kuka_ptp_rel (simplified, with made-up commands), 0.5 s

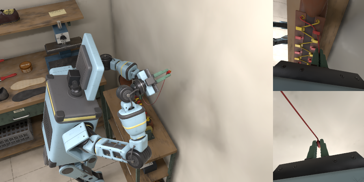R joints 131 49 -36 105 53 -84 72, 445 -321 822, 99 9 14, -16 79 60, 12. L joints 100 26 -83 89 83 -93 -28, 520 116 185, 1 0 -100, 100 0 1, 2. Torso joints 472. Base. Camera -13 -1066 1617, 27 64 -73, 92 -38 0

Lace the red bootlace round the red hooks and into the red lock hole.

R: PTP_REL {A1 2.04, A2 -1.20, A3 0.19, A4 -4.99, A5 0.19, A6 3.75, A7 -4.02}
R: GRIP(0.0)
L: PTP_REL {A1 0.19, A2 1.39, A3 0.44, A4 3.96, A5 0.85, A6 -0.94, A7 2.59}
L: GRIP(28.7)
